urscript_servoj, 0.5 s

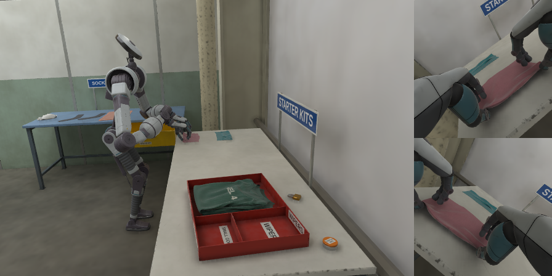R joints 24 42 -47 136 -7 -73 54, 480 -90 835, 22 3 -98, 96 16 22, 29, tips 21 34 153, 30 83 154, 6 84 155. L joints 19 42 -42 137 -8 -71 53, 475 103 833, 22 -4 -97, -96 14 -23, 31, tips 21 -32 153, 30 -84 154, 6 -83 154. Torso joints 509. Base. Camera 641 -2421 1539, 1 96 -29, 100 -2 -4
servoj([0.4145, 0.7370, -0.8167, 2.3802, -0.1240, -1.2728, 0.9390]) # right
rq_move(194) # right
set_thumb([0.021, 0.034, 0.153]) # right
set_index([0.030, 0.083, 0.154]) # right
set_middle([0.006, 0.084, 0.155]) # right
servoj([0.3357, 0.7289, -0.7416, 2.3914, -0.1381, -1.2462, 0.9177]) # left
rq_move(189) # left
set_thumb([0.021, -0.032, 0.153]) # left
set_index([0.030, -0.084, 0.154]) # left
set_middle([0.006, -0.083, 0.154]) # left
set_torso([0.509])
set_base([0.000, 0.000, 0.0000])

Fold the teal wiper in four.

servoj([0.4864, 0.7197, -0.8112, 2.3866, 0.0674, -1.4239, 0.8910]) # right
rq_move(178) # right
set_thumb([0.021, 0.029, 0.153]) # right
set_index([0.030, 0.086, 0.154]) # right
set_middle([0.006, 0.087, 0.155]) # right
servoj([0.4104, 0.7156, -0.7431, 2.3992, 0.0460, -1.4006, 0.8752]) # left
rq_move(186) # left
set_thumb([0.021, -0.031, 0.153]) # left
set_index([0.030, -0.085, 0.154]) # left
set_middle([0.006, -0.085, 0.154]) # left
set_base([0.000, 0.000, 0.0001])
